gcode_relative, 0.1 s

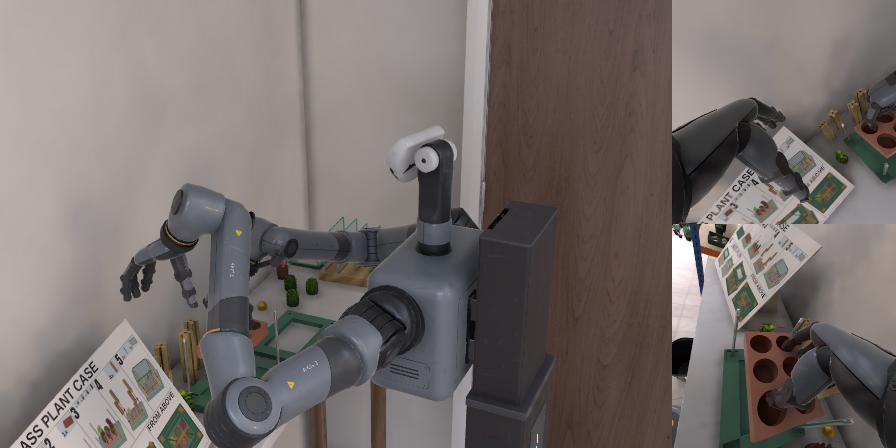R 467 95 132, -18 10 -98, 51 86 -1, 38, tips 16 9 124, 27 81 125, 6 45 64, -14 43 57. L 450 299 332, 0 0 -100, -100 0 0, 96, tips 17 13 122, 29 -106 123, 6 -107 125, -18 -107 121. Camera -451 1290 1015, 44 -81 -39, -88 -47 -3

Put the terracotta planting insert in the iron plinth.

T1 G91 G1 X-0.1 Y0.1 Z-20.3 A0.0 B0.0 C0.0 S22.3
T2 G91 G1 X-0.1 Y0.1 Z0.0
